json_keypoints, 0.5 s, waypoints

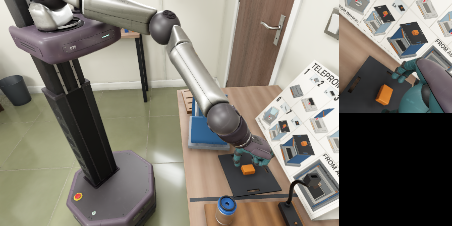R 688 150 56, 1 1 -100, 70 72 1, 60, tips 15 9 124, 24 85 126, 6 84 125, -10 40 66, -21 39 59. Base. Camera 767 -311 592, -51 59 -63, 78 63 -4
{"arm": {"points": [687.7, 149.3, 176.3, 660.5, 121.3, 56.0, 716.4, 178.7, 56.7], "thumb": [15.3, 9.3, 124.1], "index": [23.6, 84.5, 125.6], "middle": [6.5, 84.4, 125.1], "ring": [-10.0, 40.2, 66.0], "little": [-21.3, 38.7, 59.5]}, "base": [0.0, 0.0, 0.000]}

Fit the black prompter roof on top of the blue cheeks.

{"arm": {"points": [690.0, 152.3, 172.2, 662.3, 123.2, 52.2, 718.2, 181.1, 52.3], "thumb": [15.3, 9.6, 124.1], "index": [23.7, 84.7, 125.6], "ring": [-9.6, 40.2, 65.8], "little": [-20.6, 38.9, 58.8]}, "base": [0.0, 0.1, 0.000]}
